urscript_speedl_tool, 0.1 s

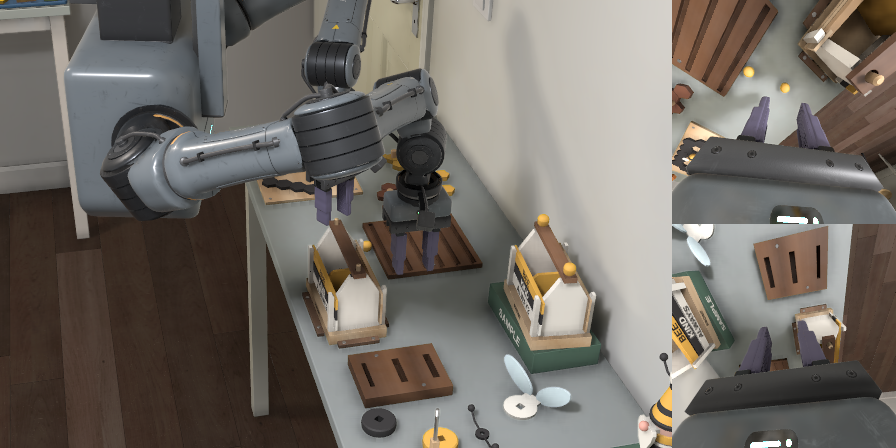R 140 986 1453, 0 100 1, -97 0 -24, 38. L 16 1059 1716, 0 100 0, -72 0 -69, 40. Base. Camera 1165, 1 53 85, 100 -2 0

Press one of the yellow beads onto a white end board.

speedl(in_tool([0.196, -0.109, 0.016, 0.00, 0.00, 0.00]), a=5) # right
rq_move(42) # right
speedl(in_tool([0.001, 0.003, 0.125, 0.00, 0.00, 0.00]), a=5) # left
rq_move(146) # left
set_base([0.000, 0.000, 0.00])
